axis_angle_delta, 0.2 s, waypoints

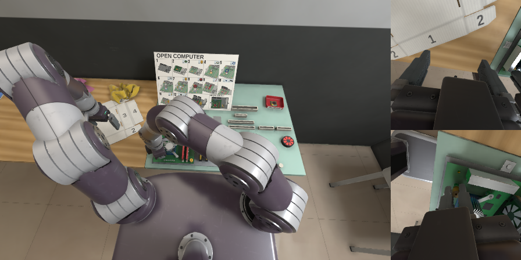R 286 183 44, 0 0 -100, 90 44 -1, 14. L 369 426 152, 1 0 -100, 0 -100 0, 94. Base. Camera 7 7 807, 48 2 -88, 5 -100 0

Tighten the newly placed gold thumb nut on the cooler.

right position: 0.0 0.0 0.0; rotation: 0.00 0.00 -1.00 28.3; gripper: 0.0
left position: 0.0 0.0 0.0
base: 0.0 0.0 0.0
